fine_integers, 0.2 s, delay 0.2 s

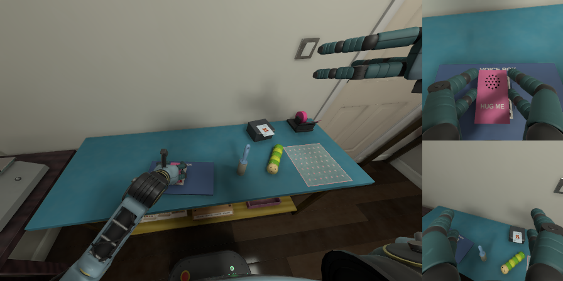R 383 -291 477, 87 36 -33, 37 -93 -4, 112, tips 19 -66 131, 19 66 131, -19 66 131, -19 -66 131. L 464 97 64, 72 -14 -68, -18 -98 0, 43, tips 19 30 131, 19 -29 131, -19 -31 131, -19 31 131. Base. Camera 131 -11 558, 68 -9 -73, -13 -99 0
38266,-29141,47652,-23395,-4182,-16464,11170,1858,-6585,13115,1857,6568,13122,-1857,6569,13122,-1857,-6570,13121,46353,9679,6406,27988,-2574,12179,4294,1857,3002,13129,1857,-2912,13139,-1857,-3119,13110,-1857,3121,13105,0,0,0

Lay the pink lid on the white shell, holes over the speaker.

38265,-29160,47649,-23390,-4193,-16480,11170,1858,-6583,13117,1857,6567,13123,-1857,6567,13123,-1857,-6567,13123,46190,8388,4653,27952,-2586,12237,4323,1857,3014,13080,1857,-2975,13096,-1857,-1920,12910,-1857,1921,12905,-4,0,0
